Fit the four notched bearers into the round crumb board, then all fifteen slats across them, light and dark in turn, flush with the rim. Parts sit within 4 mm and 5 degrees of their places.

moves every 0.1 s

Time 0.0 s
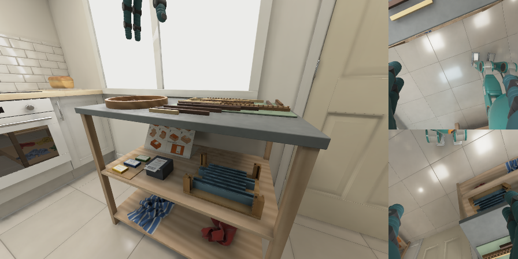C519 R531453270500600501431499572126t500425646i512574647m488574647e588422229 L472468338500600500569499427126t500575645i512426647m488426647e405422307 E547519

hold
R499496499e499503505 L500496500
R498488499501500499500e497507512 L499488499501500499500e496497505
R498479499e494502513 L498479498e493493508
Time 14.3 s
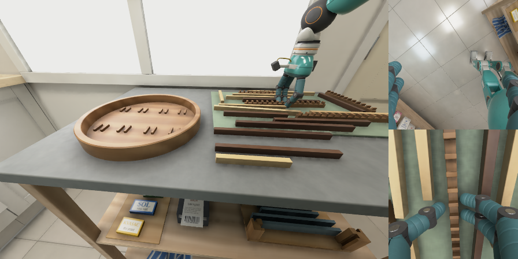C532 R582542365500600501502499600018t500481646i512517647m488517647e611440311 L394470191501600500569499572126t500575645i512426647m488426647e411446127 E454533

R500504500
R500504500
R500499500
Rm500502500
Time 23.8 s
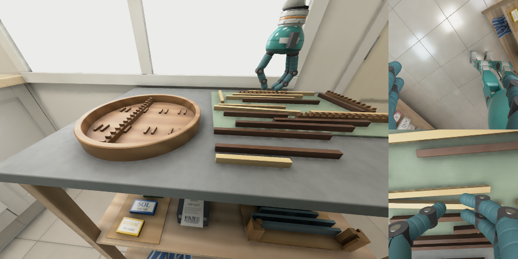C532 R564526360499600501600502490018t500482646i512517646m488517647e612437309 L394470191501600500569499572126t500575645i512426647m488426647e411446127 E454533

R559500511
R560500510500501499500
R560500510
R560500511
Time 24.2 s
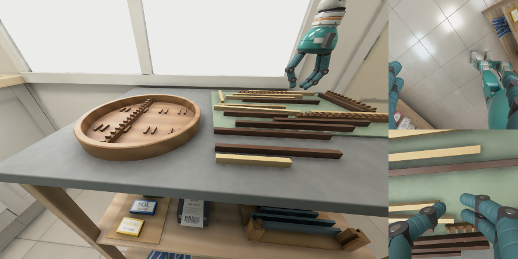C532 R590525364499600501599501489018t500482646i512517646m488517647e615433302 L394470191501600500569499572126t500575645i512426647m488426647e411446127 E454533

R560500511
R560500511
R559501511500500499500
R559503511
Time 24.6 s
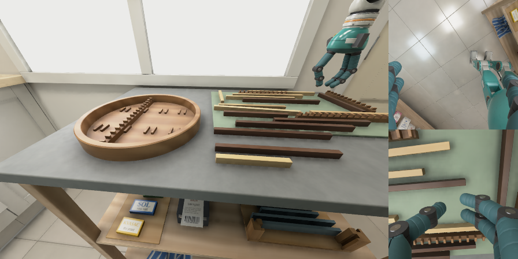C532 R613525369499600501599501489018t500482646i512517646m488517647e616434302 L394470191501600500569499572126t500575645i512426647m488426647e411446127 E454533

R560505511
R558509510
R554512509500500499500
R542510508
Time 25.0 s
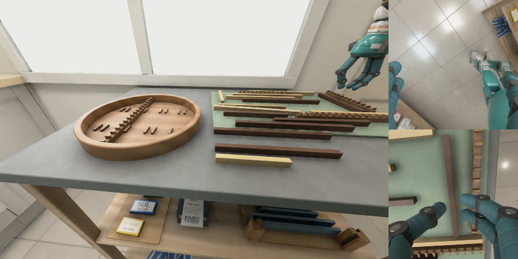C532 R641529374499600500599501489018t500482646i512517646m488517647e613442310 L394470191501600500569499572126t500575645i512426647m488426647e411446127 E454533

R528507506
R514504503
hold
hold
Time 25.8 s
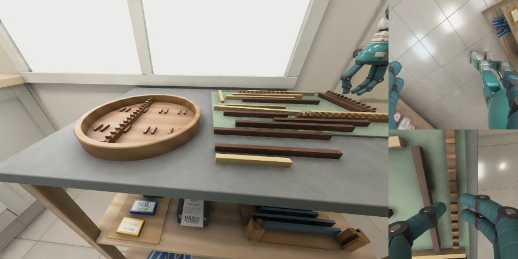C532 R648535376500600500599500489018t500482646i512517646m488517647e609450317 L394470191501600500569499572126t500575645i512426647m488426647e411446127 E454533

R500519500
R500515500
R500509500
R500505500
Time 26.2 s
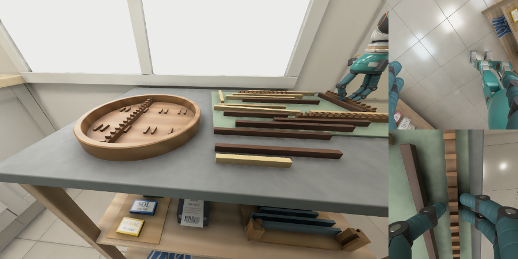C532 R648541376500600500599500489018t500482646i512517646m488517647e608454320 L394470191501600500569499572126t500575645i512426647m488426647e411446127 E454533

hold
hold
hold
Rt500506500i500495500m500495500
hold
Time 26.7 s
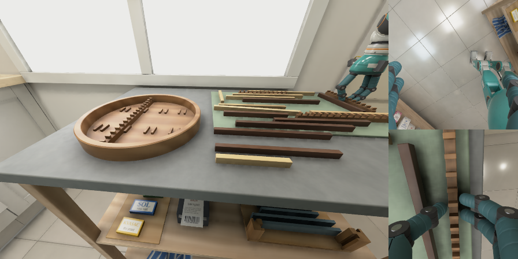C532 R648542376500600500599500489013t500485646i512515647m488515647e608454320 L394470191501600500569499572126t500575645i512426647m488426647e411446127 E454533

Rt500506500i500495500m500495500
Rt500501500i500498500m500495500
Rt500504498i500497499m500498499
Rt500509495i500493497m500494497
Rt500515493i500490495m500491495
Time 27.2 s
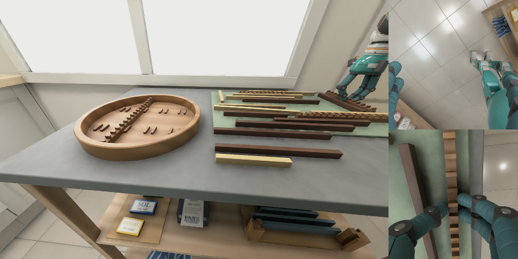C532 R648542376500600501599500489008t500487645i512513647m488513647e608454320 L394470191501600500569499572126t500575645i512426647m488426647e411446127 E454533

Ri500489496m500490496
R500499500i500490496
R500497500
R500492500m500490496
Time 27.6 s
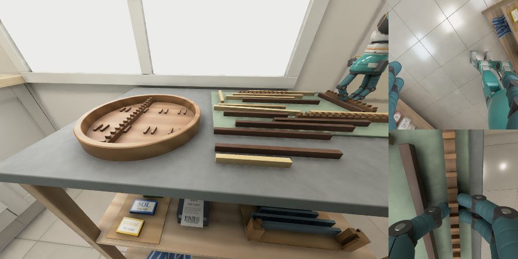C532 R648541376500600500599500489007t500488645i512512646m488512646e608454320 L394470191501600500569499572126t500575645i512426647m488426647e411446127 E454533

R500486500
R494474499
R484460497
R469461494e515464470
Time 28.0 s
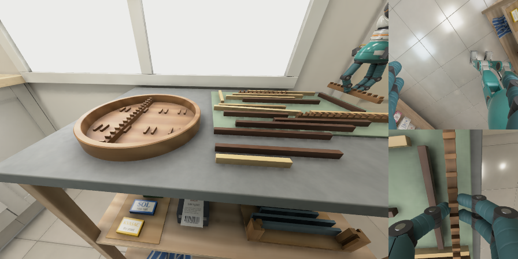C532 R645530375500600501599500489007t500488645i512512646m488512646e611445313 L394470191501600500569500572126t500575645i512426647m488426647e411446127 E454533

R454474492
R443487491
R438495492
R437500491
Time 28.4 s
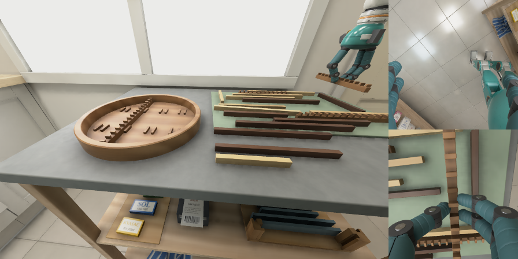C532 R622523372501600501599499489007t500488645i512512646m488512646e615434303 L394470191501600500569500572126t500575645i512426647m488426647e411446127 E454533

R437501490
R438500489500499501500
R438500490
R438501490
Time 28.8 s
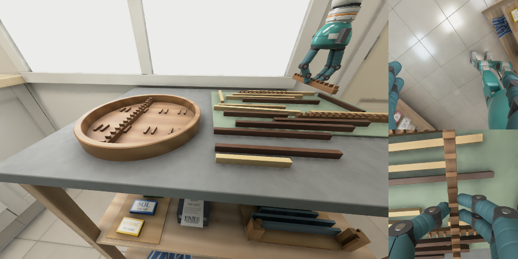C532 R595523367500600502600500490007t500488645i512512646m488512646e613430302 L394470191501600500569499572126t500575645i512426647m488426647e411446127 E454533

R438501490499500500500
R438500490e496512515
R439500490
R438500491
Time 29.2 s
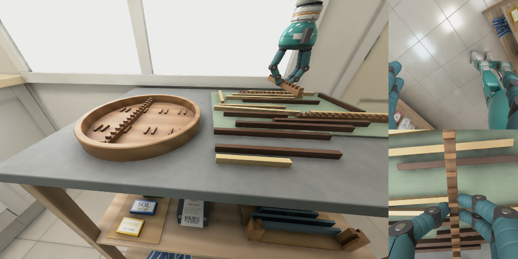C532 R572523363501600501600500490007t500488645i512512646m488512646e611435308 L394470191500600500569499572126t500575645i512426647m488426647e411447127 E454533

R439501490
R439500490
R439500491500500501500
R438500491500499501500
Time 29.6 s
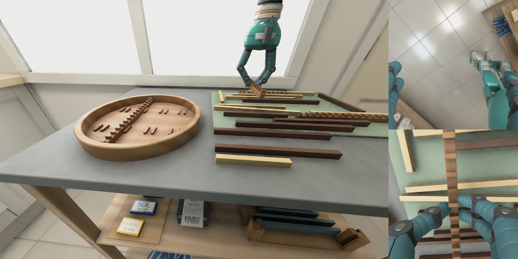C532 R541523358500600501600500490007t500488645i512512646m488512646e604445320 L394471191501600500569499572126t500575645i512426647m488426647e411447127 E454533

R438500491
R438500490e459528530
R439500490
R438500490
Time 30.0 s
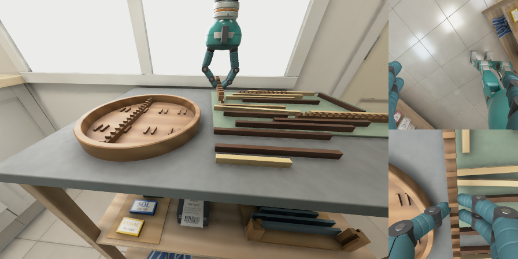C532 R514523353500600501600501491007t500488645i512512646m488512646e587458333 L394470191501600500569500572126t500575645i512426647m488426647e411447127 E454533

R438500491
R438500491
R438500490500499500500
R438500490
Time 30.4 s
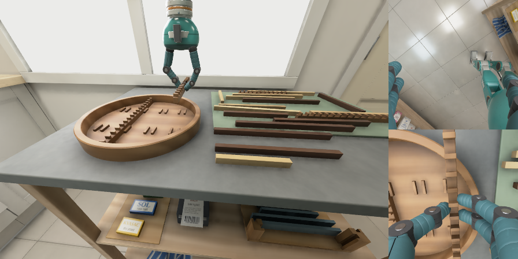C532 R487523348500600500600500491007t500488645i512512646m488512646e562466339 L394470191500600500569500572126t500575645i512426647m488426647e411446127 E454533

R439500490
R439502490
R438504490
R440508491
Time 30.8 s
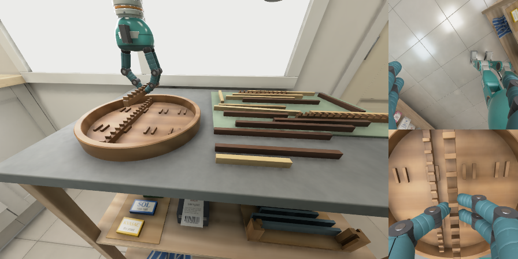C532 R461524344500600500600500491007t500488645i512512646m488512646e535470336 L394470191500600500569500572126t500575645i512426647m488426647e411447127 E454533

R441513491
R451516492
R466514494501499501500
R482509498
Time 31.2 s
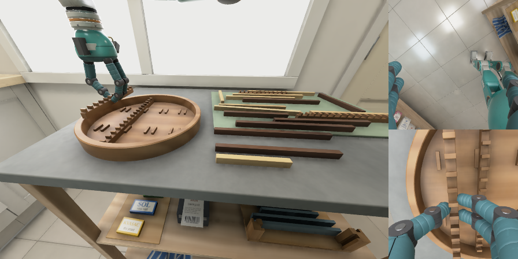C532 R440530340500600500600500492007t500488645i512512646m488512646e514473327 L394471191501600500569499572126t500575645i512426647m488426647e411447127 E454533

R493504500
hold
hold
hold
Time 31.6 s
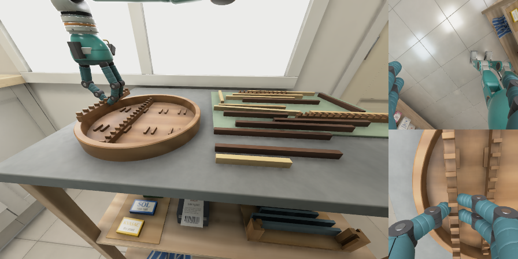C532 R438531340499600501600501492007t500488645i512512646m488512646e512473326 L394470191501600500569499572126t500575645i512426647m488426647e411446127 E454533

R500507500500501498500t500512495i500489495m500489496
R500514499500501495500
R499518499499500493500
R499517500499500493500
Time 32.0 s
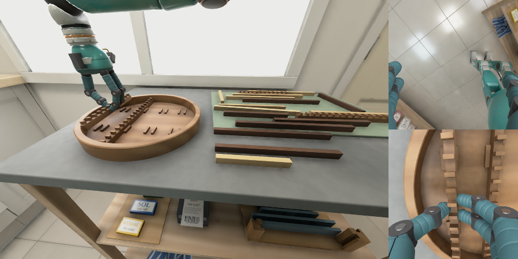C532 R438537340507600500599493491007t500488645i512512646m488512646e508475323 L394470191501600500569499572126t500575645i512426647m488426647e411447127 E454533

R499515500500500495500
R499511500
R499506501
R498503501500500502500
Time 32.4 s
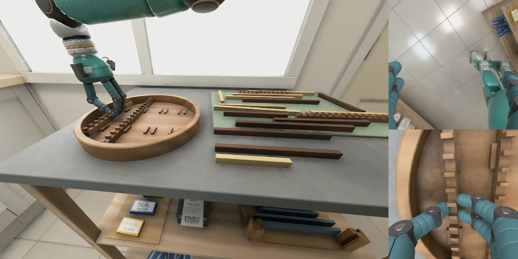C532 R438541340510600500599490492007t500488645i512512646m488512646e504477319 L394470191501600500569499572126t500575645i512426647m488426647e411446127 E454533

R499502501501500507500
R502503500501500512500
R502503500501500509500
R501503500
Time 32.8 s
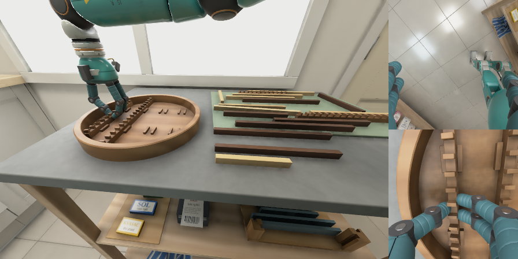C532 R438542340498600501600502492006t500488645i512512646m488512646e512478325 L394470191501600500569499572126t500575645i512426647m488426647e410446127 E454533

hold
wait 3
Rt500506497i500495498m500495498
R500500500t500501500i500499500m500499500
R500498500t500499500i500501500m500501500
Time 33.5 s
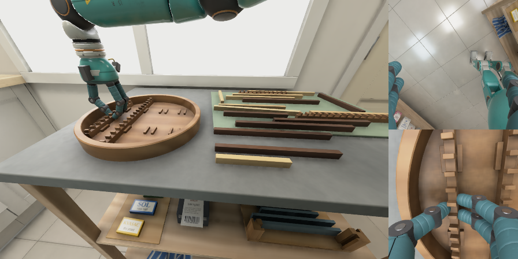C532 R438542340498600501600502492007t500488645i512512646m488512646e512479325 L394471191501600500569499572126t500575645i512426647m488426647e411447127 E454533

R500495500t500497500i500503500m500503500
R501487500t500496500i500504500m500504500
R504478500500499500500t500491500i500508500m500508500
R517469501500495500500t500484500i500516500m500515500
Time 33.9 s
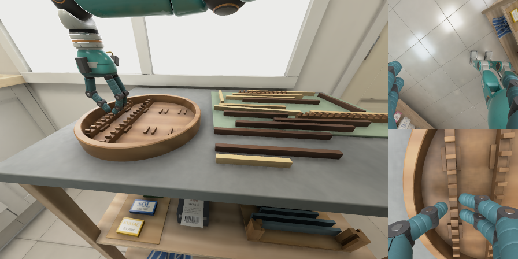C532 R439536340498600501600502492017t500483646i512517646m488517646e514476326 L394470191501600500569499572126t500575645i512426647m488426647e411446127 E454533

R532465502500491499500t500478500i500523500m500522500
R547474504499489499500t500475500i500527501m500526500
R557489504499488499500t500480500i500520500m500521500
R561498504499488498500
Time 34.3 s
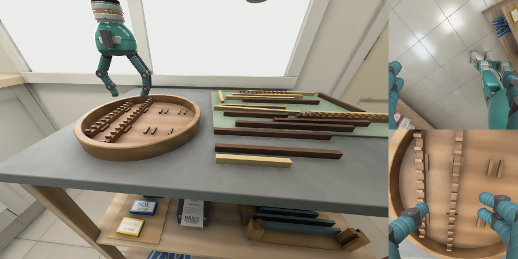C532 R457526341499600501600501508070t500456646i512544647m488543647e533471336 L394470191501600500569499572126t500575645i512426647m488426647e411446127 E454533

R561499504500488498500
R561500504500488498500i500502500
R561500504499487498500
R561500504499487498500
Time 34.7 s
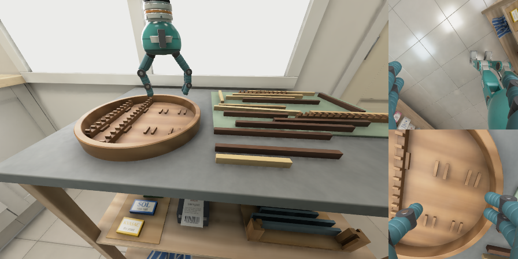C532 R484525343501600502597499526080t500451646i512548647m488548647e558468339 L394470191501600500569499572126t500575645i512426647m488426647e411446127 E454533

R561501504500488499500
R561501504500488499500
R561500504500488498500
R561500504500488498500
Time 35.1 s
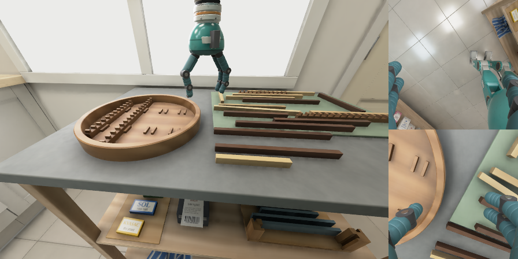C532 R511526346502600503590497543080t500451646i512548647m488548647e583460334 L394470191501600500569499572126t500575645i512426647m488426647e411446127 E454533

R561500504500488499500
R561500504500488499500
R561500505500488498500
R561500504500488498500
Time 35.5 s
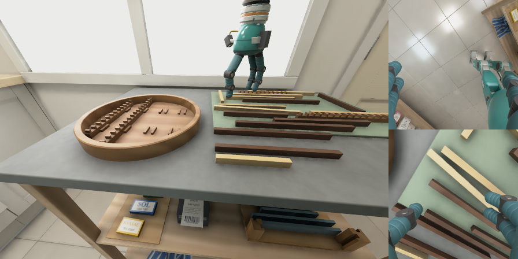C532 R537526348503600504580495559081t500451646i512548647m488548647e603446321 L394470191501600500569499572126t500575645i512426647m488426647e411446127 E454533

R562500504501488499500
R561499504501487499500e521468461
R561499504501487499500e517475464
R561500505501487499500
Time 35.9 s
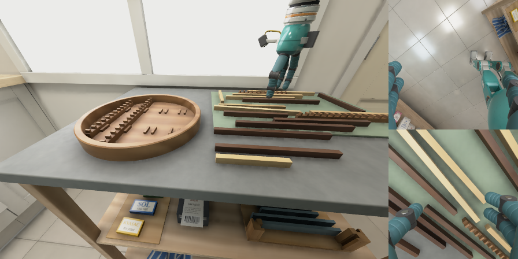C532 R564526350504600506568493573081t500451646i512548647m488548647e612432305 L394470191501600500569499572126t500575645i512426647m488426647e411447127 E454533

R562500505501488499500
R561501504500488499500
R561500504501487499500
R561501505501487499500
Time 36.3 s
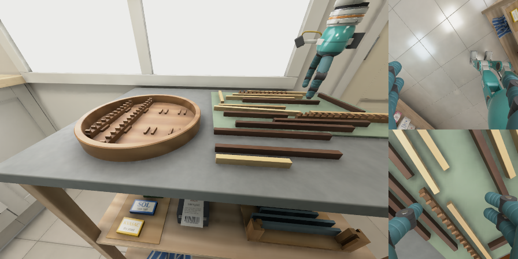C532 R591526352504600508553491584081t500451646i512548647m488548647e616425292 L394471191501600500569499572126t500575645i512426647m488426647e411447127 E454533

R561502505501487499500e509502484
R560504504501487499500e510507487
R556506503501488499500
R544506503501491499500
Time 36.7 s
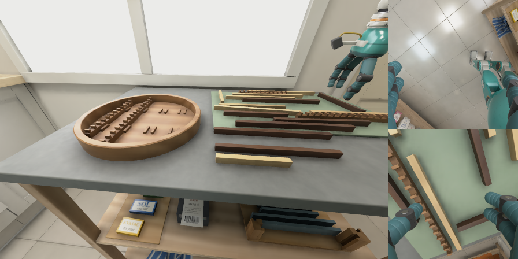C532 R617527355503599510537489592081t500451646i512548647m488548647e620427287 L394470191501600500569499572126t500575645i512426647m488426647e411446127 E454533

R529505502501494499500
R513503501
hold
R500500500
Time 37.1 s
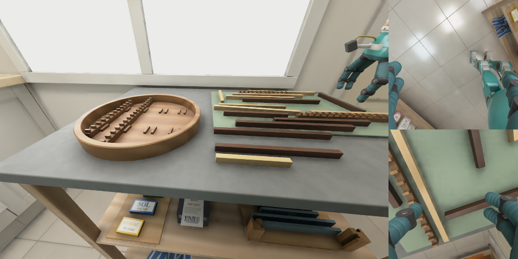C532 R625528355503599511532488594081t500451646i512548647m488548647e622429287 L394470191501600500569499572126t500575645i512426647m488426647e411446127 E454533

hold
R500502500
R500508500
R500515500
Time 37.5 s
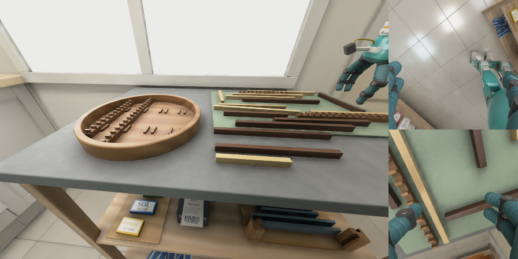C532 R625531355504599511532488594081t500451646i512548647m488548647e621429287 L394470191501600500569499572126t500575645i512426647m488426647e411446127 E454533

R500518501
R500517500
R500513500
R500508501
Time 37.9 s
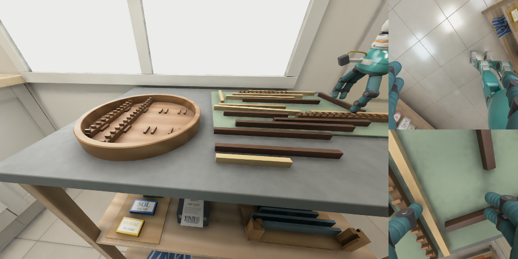C532 R625537355504599511532488594081t500451646i512548647m488548647e621431291 L394470191501600500569499572126t500575645i512426647m488426647e411446127 E454533

R500503504
R501501508
R501501510
R501501509
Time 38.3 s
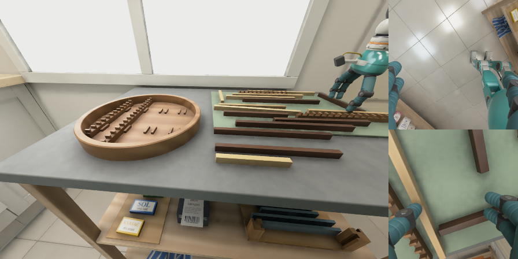C532 R625538359504599511532489594082t500450646i512548647m488548647e620433294 L394470191501600500569499572126t500575645i512426647m488426647e411446127 E454533

R500498506
R500494502
R501487500
R501482500
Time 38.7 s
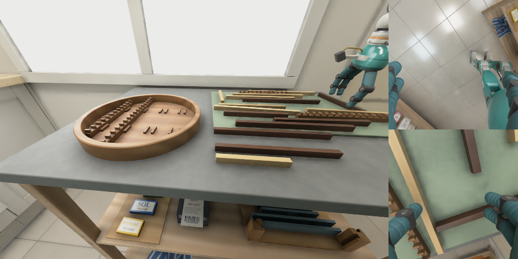C532 R625534360504599511532488594081t500450646i512548647m488548647e620432293 L394470191501600500569499572126t500575645i512426647m488426647e411446127 E454533

R500488500
R500496500
hold
hold
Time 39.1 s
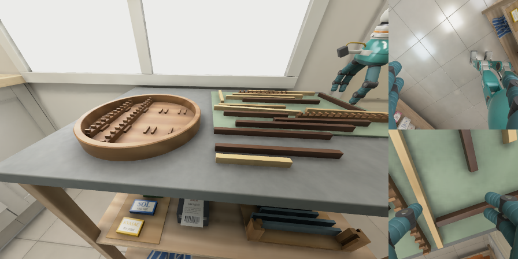C532 R625532360504599511532488594081t500450646i512548647m488548647e621431291 L394470191501600500569499572126t500575645i512426647m488426647e411446127 E454533

R497500498500505500500t500502500i500499500m500499500
R494499495500512500500t500501500
R490499491500522500500e497493497
R487499488500530500500e496491498
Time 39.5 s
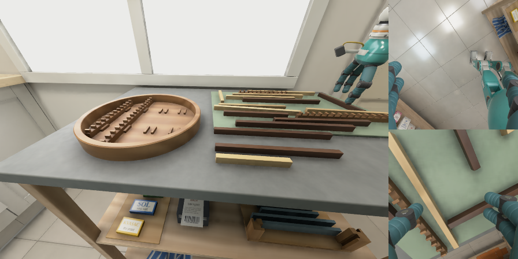C532 R622531357506599510554488584079t500451646i512548647m488548647e620429291 L394470191501600500569499572126t500575645i512426647m488426647e411446127 E454533

R486499488500534500500e494490500
R487498489500536500500
R487499490500536500500
R488499490500536500500
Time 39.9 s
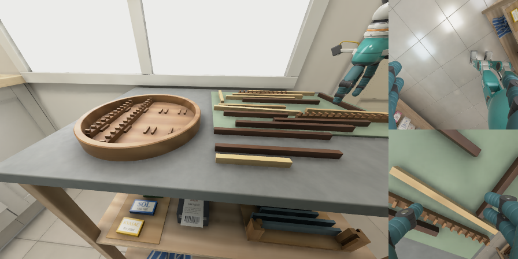C532 R616531352510599506588488545079t500451646i512548647m488548647e617425291 L394470191501600500569499572126t500575645i512426647m488426647e411446127 E454533

R488499491500536501500
R488498491500536501500
R489498492499535500500
R490499493499535500500
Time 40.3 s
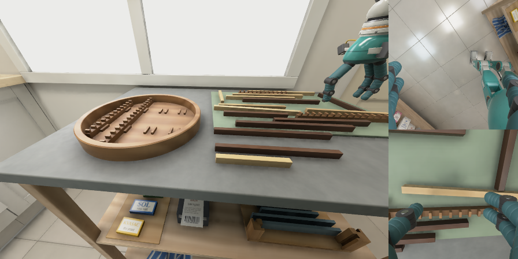C532 R612530348511599501599489501079t500451646i512548647m488548647e613422293 L394470191501600500569499572126t500575645i512426647m488426647e411446127 E454533

R490500494500536500500e497499503
R490499494500536500500
R489498495500536501500
R490499495500536501500
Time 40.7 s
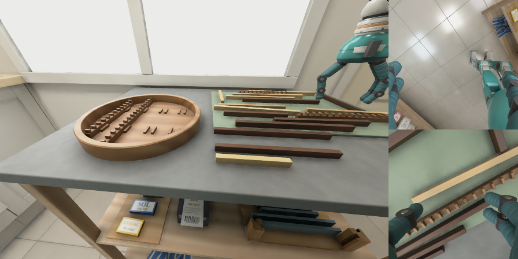C532 R607530345509600495582490444079t500451646i512548647m488548647e612421294 L394470191501600500569499572126t500575645i512426647m488426647e411446127 E454533

R489499494500535500500
R487499490500535500500
R482498481500536500500
R476498472500536500500
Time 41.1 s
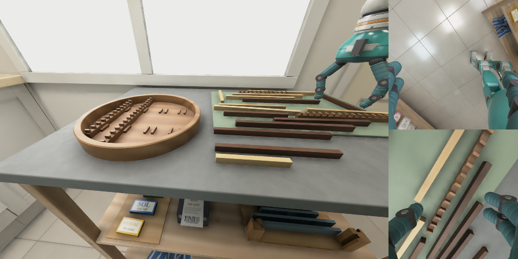C532 R601529340505600492548490413079t500451646i512548647m488548647e609418294 L394470191501600500569499572126t500575645i512426647m488426647e411446127 E454533

R472498465500535500500
R471499463500533500500e488482487
R477499469500526500500
R485499479500517500500
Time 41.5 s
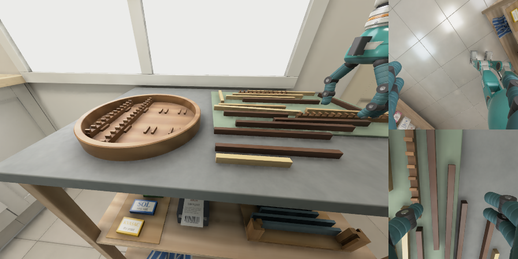C532 R590529325501600491501491400079t500451646i512548647m488548647e603410289 L394470191501600500569499572126t500575645i512426647m488426647e411446127 E454533

R492500489500509501500
hold
hold
hold
